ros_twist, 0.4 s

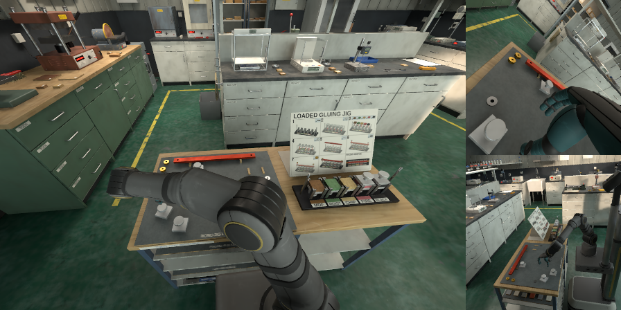R 403 348 132, -1 0 -100, 94 -34 0, 56, tips 13 5 105, 18 74 105, 4 73 105. Base. Camera 23 151 632, 74 -8 -67, -10 -99 0

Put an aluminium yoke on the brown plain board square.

twist: {linear: {x: 0.001, y: 0.068, z: -0.113}, angular: {x: 0.00, y: 0.00, z: 0.00}}
gripper: {position: 0.056}
thumb: {thumb_x: 0.000, thumb_y: 0.000, thumb_z: 0.000}
index: {index_x: 0.000, index_y: 0.000, index_z: 0.000}
middle: {middle_x: 0.000, middle_y: 0.000, middle_z: 0.000}
cmd_vel: {linear: {x: 0.000, y: 0.000}, angular: {z: 0.000}}
